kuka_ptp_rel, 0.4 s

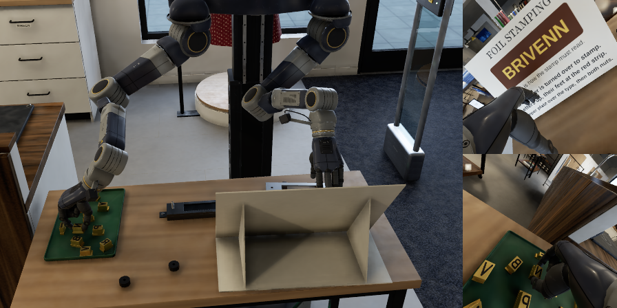R joints 65 62 -86 68 25 -90 102, 476 -537 25, 0 0 -100, -11 -99 0, 9, tips 15 29 124, 15 64 125, 7 44 69, -10 40 62, -21 39 55. L joints -75 45 81 112 -33 -78 -24, 472 116 110, 0 -1 -100, -100 0 0, 96, tips 15 12 123, 21 -106 124, 4 -106 125, -13 -107 122, -28 -104 102. Torso joints 637. Base. Camera 1561 -200 927, -84 6 -54, 8 100 -1

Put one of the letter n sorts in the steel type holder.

R: PTP_REL {A1 0.09, A2 0.22, A3 0.20, A4 0.40, A5 0.12, A6 -0.43, A7 -0.14}
R: GRIP(0.0)
R: SET_middle({middle_x 0.1, middle_y 0.1, middle_z -4.1})
R: SET_ring({ring_x 0.1, ring_y 0.4, ring_z -3.0})
R: SET_little({little_x -1.0, little_y 1.4, little_z -2.5})
